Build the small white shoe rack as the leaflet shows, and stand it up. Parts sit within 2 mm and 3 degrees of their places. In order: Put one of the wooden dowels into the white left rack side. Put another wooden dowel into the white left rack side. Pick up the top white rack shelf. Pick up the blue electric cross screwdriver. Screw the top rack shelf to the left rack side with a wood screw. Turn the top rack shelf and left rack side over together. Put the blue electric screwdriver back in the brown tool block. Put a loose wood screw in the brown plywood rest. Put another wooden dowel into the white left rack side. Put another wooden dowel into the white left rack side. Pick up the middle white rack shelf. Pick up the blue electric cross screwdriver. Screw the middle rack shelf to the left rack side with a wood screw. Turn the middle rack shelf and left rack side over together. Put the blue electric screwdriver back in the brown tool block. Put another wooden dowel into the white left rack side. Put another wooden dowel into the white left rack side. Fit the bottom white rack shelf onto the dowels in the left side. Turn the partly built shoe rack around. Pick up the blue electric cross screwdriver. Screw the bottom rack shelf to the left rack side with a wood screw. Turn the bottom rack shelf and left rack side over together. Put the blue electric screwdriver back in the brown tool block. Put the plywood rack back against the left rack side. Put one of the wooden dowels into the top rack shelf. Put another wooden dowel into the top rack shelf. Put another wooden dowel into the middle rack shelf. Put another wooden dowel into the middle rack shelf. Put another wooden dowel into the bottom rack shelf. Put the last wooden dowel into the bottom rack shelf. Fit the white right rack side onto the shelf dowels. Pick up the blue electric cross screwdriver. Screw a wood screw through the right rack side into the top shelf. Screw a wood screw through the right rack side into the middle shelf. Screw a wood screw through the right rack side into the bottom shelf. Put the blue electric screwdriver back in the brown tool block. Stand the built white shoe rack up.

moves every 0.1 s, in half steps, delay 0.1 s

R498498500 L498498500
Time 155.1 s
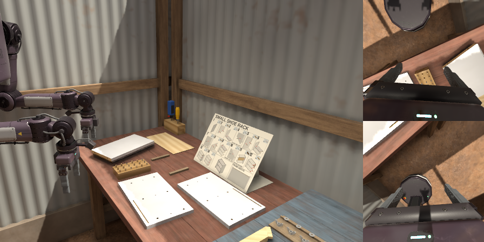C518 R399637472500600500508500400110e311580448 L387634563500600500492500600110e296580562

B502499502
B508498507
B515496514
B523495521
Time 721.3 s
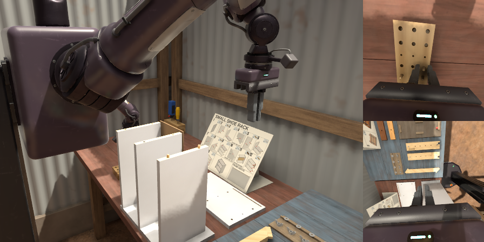C518 R545557417501600500419501441007e515478348 L432672584499600500447500585020e404550536

L500498498
hold
hold
hold
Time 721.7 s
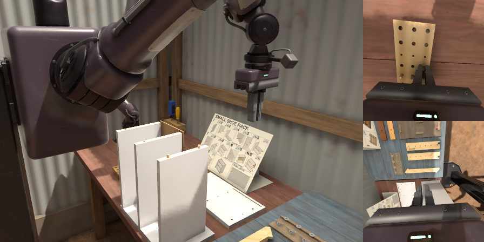C518 R545557417501600500419501441007e515478348 L432672584499600500447500585006e404550535

hold
hold
hold
hold
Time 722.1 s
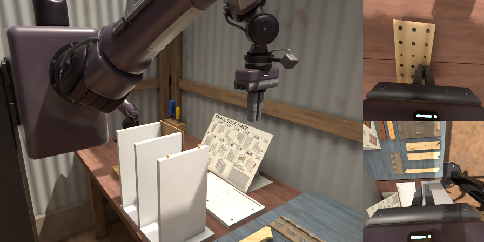C518 R545557417501600500419501441007e515478348 L432672584499600500447500585006e404550535

hold
hold
hold
L497476496e495476507
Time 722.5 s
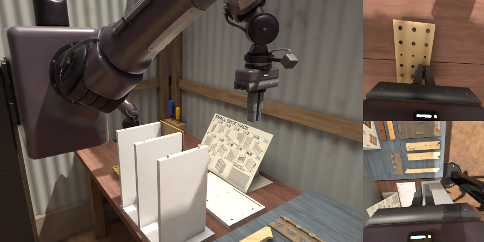C518 R545557417501600500419501441007e515478348 L432672584499600500447500585006e404550535

L499454496502502500500
L499444496500508500500
L501442492500516500500
L506438485500528500500
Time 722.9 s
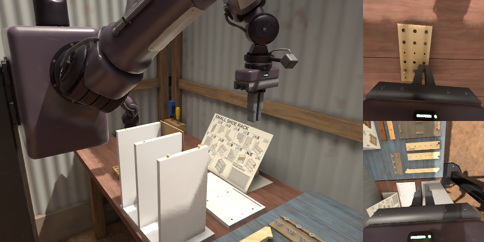C518 R545557417501600500419501441007e515478348 L432663584499600500450500587006e400543538

L511432476500538500500
L521422463498548500500
L529412448498558500500
L534410439500562500500
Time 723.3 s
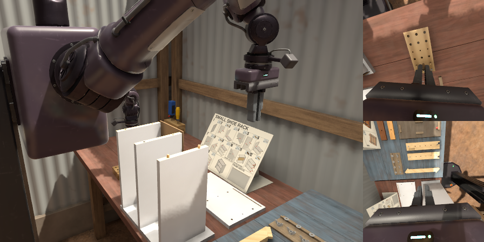C518 R545557417501600500419501441007e515478348 L436647578500600500480500598006e392532540

L537410434500564500500
L539410432498564500500
L539412432498564500500
L537412432500564500500
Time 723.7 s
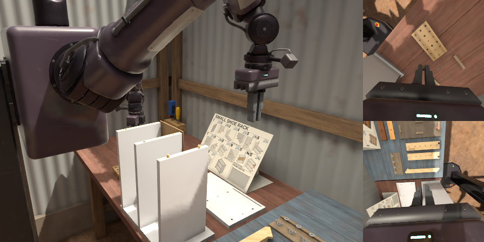C518 R545557417501600500419501441007e515478348 L446625562501600500534500594006e383521539

L537412432500564500500
L537410434500564500500
L539410432498564502500e522462501
L539412432498564502500
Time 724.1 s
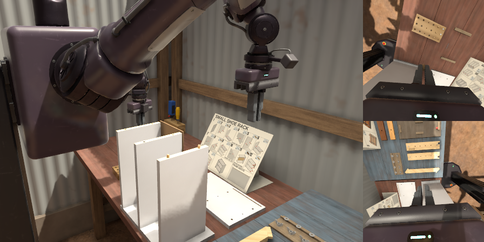C518 R545557417501600500419501441007e515478348 L454606548501600500575499566006e383515539

L539412432500564500500e534456497
L541412432500564500500e537440493
L541416430500564500500e545428488
L542424426500564500500e550424481
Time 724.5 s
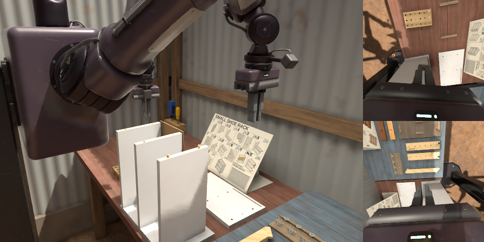C518 R545557417501600500419501441007e515478348 L462589535501600500596499529006e388507538

L545434419498564500500e557424474
L550450410498564500500e565438473
L554466406500564500500e573454474
L555482404500562500500e579466473
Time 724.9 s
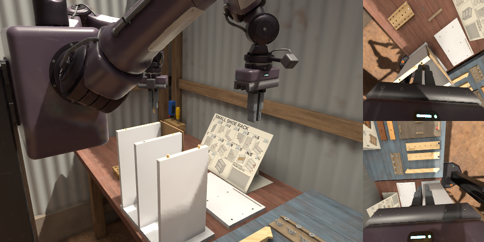C518 R545557417501600500419501441007e515478348 L473576517500600500598500480006e399491533

L554494406500560500500e581474471
L549498415500554500500e575482470
L542500424498548498500e566486469
L535502435498542498500
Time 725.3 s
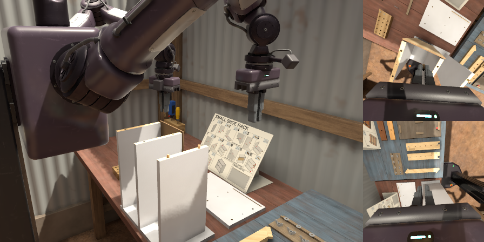C518 R546557417501600500419501441007e515478348 L485575495500600500577500437006e420484525

L527504448500536498500
L519508461500528500500
L515512474500520500500
L508518485500512498500
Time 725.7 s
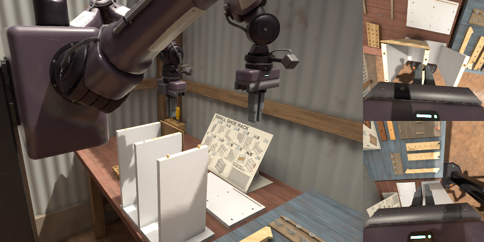C518 R545557417501600500419501441007e515478348 L491577486500600500561500421006e428483520

L501522494
L496524499
L496522501e511520507
L496512501e507516505
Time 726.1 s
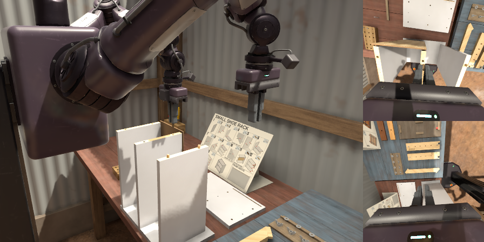C518 R545557417501600500419501441007e515478348 L491582485501600500560500420006e430485520

hold
hold
hold
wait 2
L496500503
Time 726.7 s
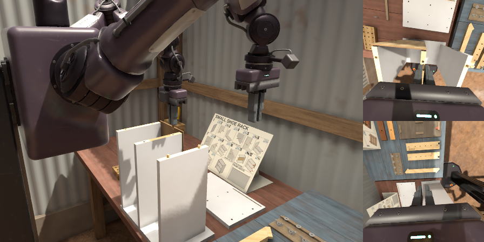C518 R545557417501600500419501441007e515478348 L491583485501600500560500420006e430487521

L497500505
hold
hold
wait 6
L496510501
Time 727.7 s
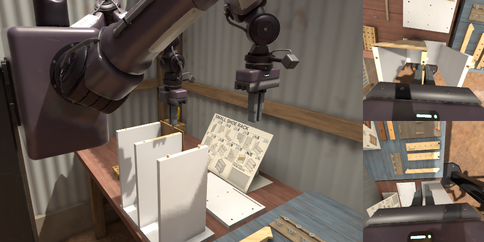C518 R545557417501600500419501441007e515478348 L491583486501600500560500420006e430487521

L496518501
L496520501
L498518500
L496518501
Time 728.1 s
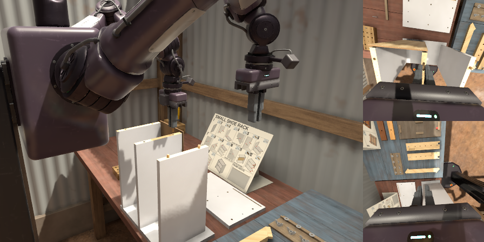C518 R545557417501600500419501441007e515478348 L491586486501600500560500420006e431488522

L496516501
hold
L496502501
L496502501
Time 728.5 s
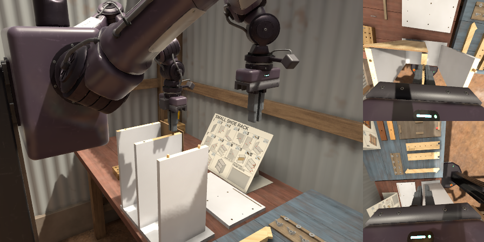C518 R545557417501600500419501441007e515478348 L491589486501600500560500420006e432490522

hold
L496504501
L496510501
L496518501
L496524503
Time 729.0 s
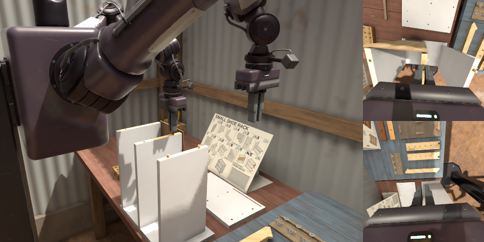C518 R545557417501600500419501441007e515478348 L491589486501600500560500420006e432490522

L496528503
L496526503
hold
hold
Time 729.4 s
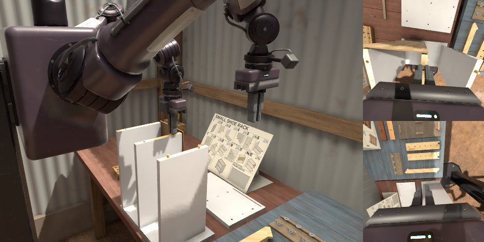C518 R545557416501600500419501441007e515478349 L491591486501600500560500420006e433491522

L496508503
L496500503498502502510
hold
L496498501500500500500
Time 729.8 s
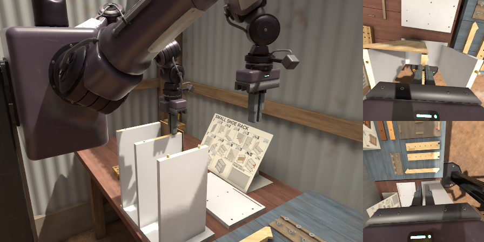C518 R546557417501600500419501441007e515478349 L491592486500600500559500419006e433492522

hold
hold
hold
L498496500
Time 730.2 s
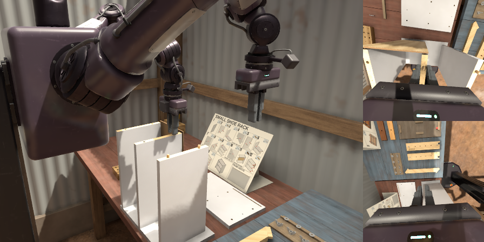C518 R545557417501600500419501441007e515478348 L491592486500600500559500419016e433491522

L498480500
L496466501
L496474499
L496490499
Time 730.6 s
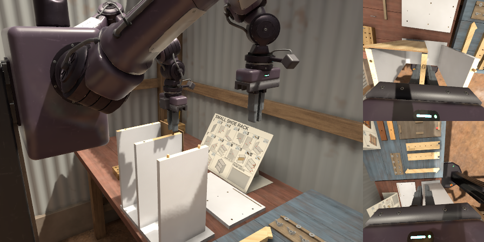C518 R546557417501600500419501441007e515478348 L491588486500600500559500419016e432490522

hold
L498500500500500500484
hold
hold
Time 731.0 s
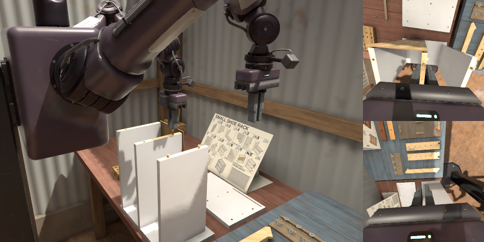C518 R545557417501600500419501441007e515478348 L491587486500600500559500419016e432489522

hold
L496498501
hold
L498500500
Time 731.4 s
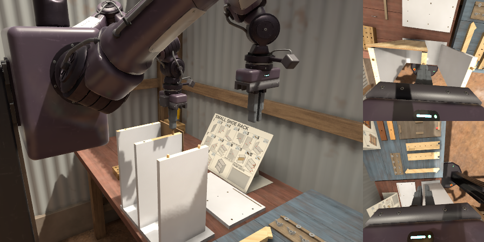C518 R545557417501600500419501441007e515478348 L491587486500600500559500419000e432489522

L498510500
L496518501
L496522501
L496524501
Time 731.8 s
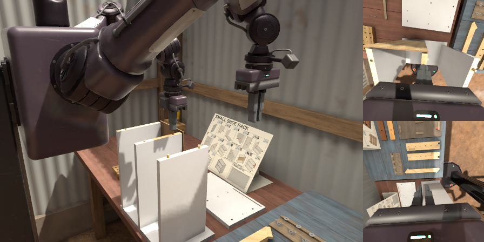C518 R545557417501600500419501441007e515478348 L491588486501600500559500419000e432490522

L496534501e514512498
L496542501
L496538501
hold
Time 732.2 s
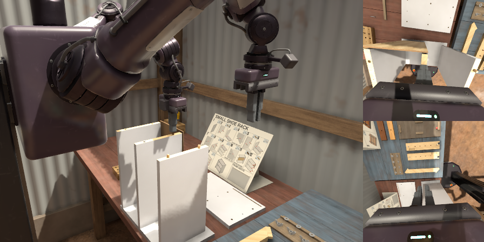C518 R545557416501600500419501441007e515478349 L491590486501600500559499419000e433491522

hold
L496504501
L494476503500498502520
L490452514500494500500
L478442529500490498500
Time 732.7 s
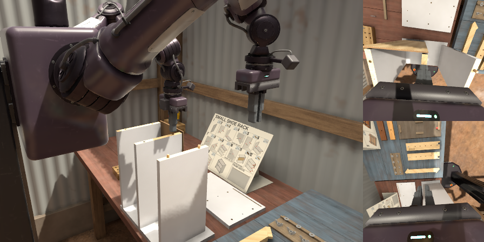C518 R546557417501600500419500441007e515478349 L492587487500600500560500420000e430489522

L458458562500480498500
L444480594500470500500e422502535
L439496613498464500500e418510534
L442500619500464500500
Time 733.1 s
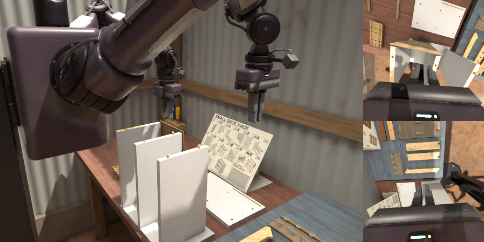C518 R545557416501600500419501441007e515478348 L484580499501600500571499429020e418488528

L442500619500464500500
L439500617500462502500
L437504614500462502500e437524513
L439512611502464500500e447524509
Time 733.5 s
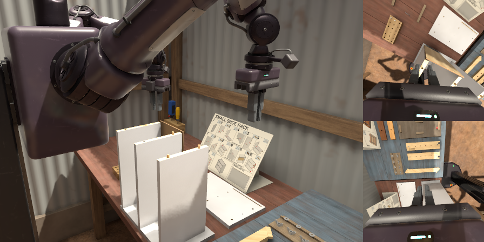C518 R545557417501600500419501441007e515478348 L472580526501600499588499452020e399493534

L444534607502464500500e465532511
L451562598500462502500e480538513
L460590578500462502500e492550515
L468608561502464502500e500564518
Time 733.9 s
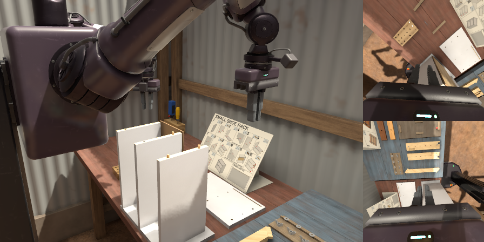C518 R545557417501600500419501441007e515478348 L458590551501600499598499482020e388503537

L475616550502464500500e508572517
L476620546502462500500e510566513
L475620542502462500500e517564510
L477620541502464500500e529560508
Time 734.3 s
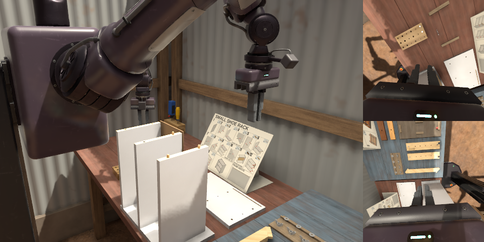C518 R545557417501600500419501441007e515478348 L452616563500600499599500511020e389518540

L479620541502464500500e541556506
L483620541502464498500e547558502
L487610534502466498500e548558497
L489598524502470500500
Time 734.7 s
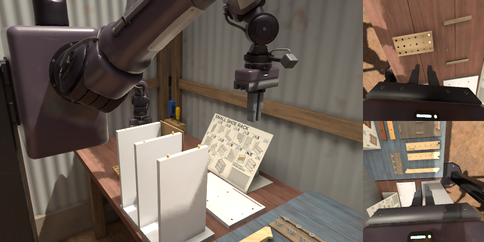C518 R545557417501600500419501441007e515478348 L447643573500600499593501537020e398530540

L495580511502476500500
L500564502502484498500
L502546498502492498500
L501536496
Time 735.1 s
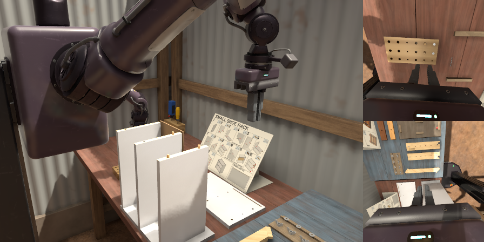C518 R545557417501600500419501441007e515478348 L446658576500600499586501551020e403538539

L501530496500498500500
L501524496
L500512498
hold
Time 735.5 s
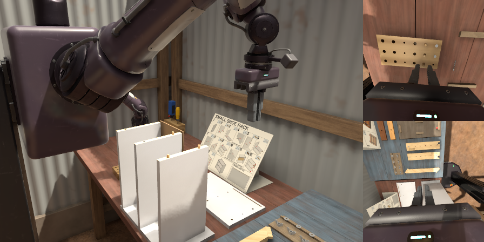C518 R545557417501600500419501441007e515478348 L446665576500600499585501552020e407543537

hold
hold
hold
hold
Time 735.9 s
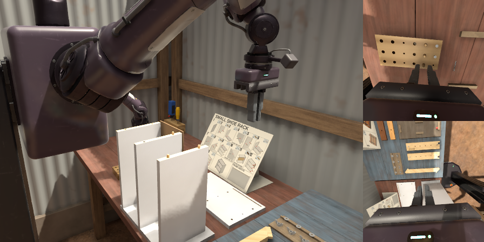C518 R545557417501600500419501441007e515478348 L446666576500600499585500552020e407544537

hold
hold
L499498496
L501498494
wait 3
L499510496
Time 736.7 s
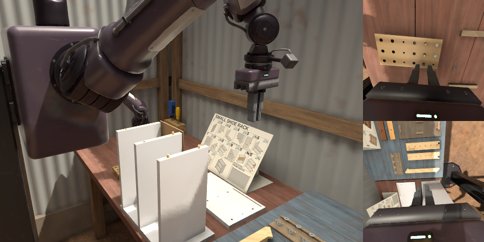C518 R545557417501600500419501441007e515478348 L446666575500600499585500552020e407544537

L499524494
L499526494
L502520498
L500510498
